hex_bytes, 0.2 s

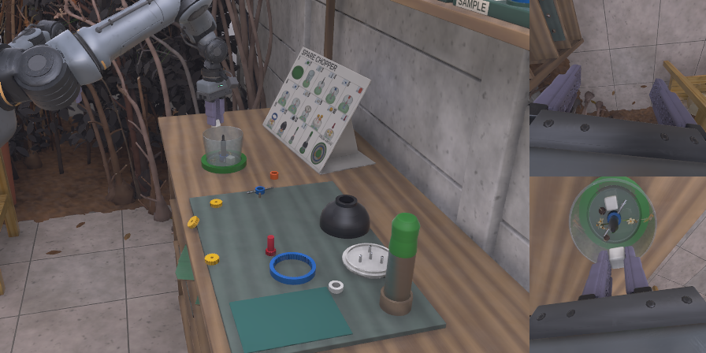R -144 581 1536, 0 100 0, -63 0 -78, 21. L -649 576 1714, 0 100 0, -100 0 3, 94. Base. Camera 716, 0 45 89, 100 0 0

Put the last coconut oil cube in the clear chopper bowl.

7F87F68BA800800800C80800800800800800800000800800800
